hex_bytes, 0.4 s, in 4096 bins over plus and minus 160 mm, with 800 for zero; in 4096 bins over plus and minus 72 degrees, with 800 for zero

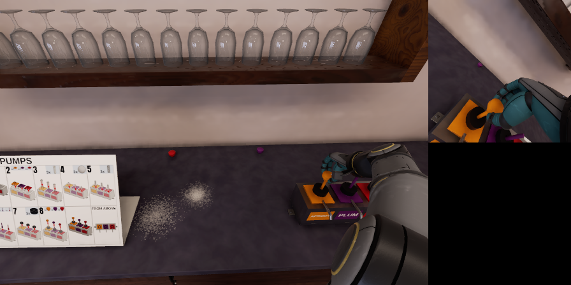R 352 458 409, 0 100 10, 6 -10 99, 25, tips 14 20 104, 20 57 105, 3 58 105. Base. Camera 662, 0 63 78, 100 0 0

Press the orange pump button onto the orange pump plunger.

8067FC848800800800DF6800800800800800800800800800800800800
